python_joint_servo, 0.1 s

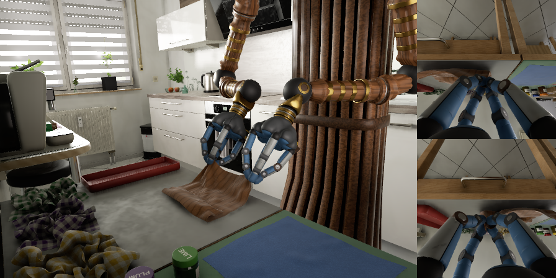R joints -87 -34 27 121 -23 -73 24, 475 -91 825, 65 0 -76, 54 71 46, 9, tips 0 -15 177, 13 0 176, 0 14 175, -8 0 173. L joints -15 -28 -11 121 -25 -56 -16, 476 108 826, 65 0 -76, -53 71 -46, 1, tips 0 8 181, 11 0 179, 1 -12 179, -8 -3 183. Torso joints 493. Base. Camera 1007 630 1100, -58 -79 -22, -80 60 -5
right.servo_j([-1.511, -0.587, 0.478, 2.108, -0.408, -1.272, 0.426])
right.gripper.move(0.009)
right.move_thumb(0.000, -0.015, 0.177)
right.move_index(0.013, 0.000, 0.176)
right.move_middle(0.000, 0.014, 0.175)
right.move_ring(-0.008, 0.000, 0.173)
left.servo_j([-0.256, -0.496, -0.198, 2.119, -0.430, -0.984, -0.272])
left.gripper.move(0.001)
left.move_thumb(0.000, 0.008, 0.181)
left.move_index(0.011, 0.000, 0.179)
left.move_middle(0.001, -0.012, 0.179)
left.move_ring(-0.008, -0.003, 0.183)
torso.move(0.493)
base.move(0.000, 0.000, 0.000)

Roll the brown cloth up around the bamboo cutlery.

right.servo_j([-1.526, -0.564, 0.553, 2.135, -0.303, -1.325, 0.336])
right.gripper.move(0.000)
right.move_thumb(0.000, -0.007, 0.172)
right.move_index(0.000, 0.000, 0.169)
right.move_middle(0.000, 0.005, 0.169)
right.move_ring(-0.002, 0.000, 0.170)
left.servo_j([-0.257, -0.447, -0.182, 2.146, -0.358, -1.101, -0.330])
left.gripper.move(0.000)
left.move_thumb(0.000, -0.009, 0.171)
left.move_index(-0.007, 0.000, 0.168)
left.move_middle(0.000, 0.006, 0.168)
left.move_ring(0.019, 0.000, 0.168)
